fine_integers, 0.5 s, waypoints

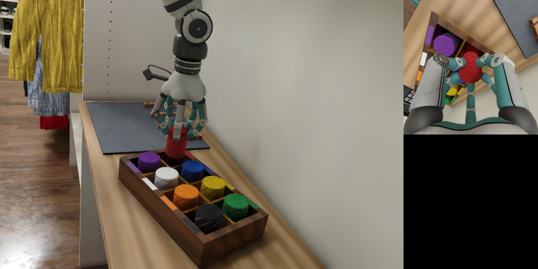R 581 -1 142, 0 0 -100, 100 -1 0, 44, tips 0 -30 146, 28 -9 145, 17 24 146, -18 25 146, -29 -9 146. Base. Camera 358 -755 503, 32 85 -42, 95 -28 16
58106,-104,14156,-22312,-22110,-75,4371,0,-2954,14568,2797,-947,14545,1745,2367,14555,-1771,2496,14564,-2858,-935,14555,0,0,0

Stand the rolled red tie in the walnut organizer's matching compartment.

58137,-164,11743,-22322,-22108,-79,2888,0,-2300,14326,1899,-648,14145,1179,1654,14177,-1131,1579,14133,-1858,-735,14155,-18,-25,1
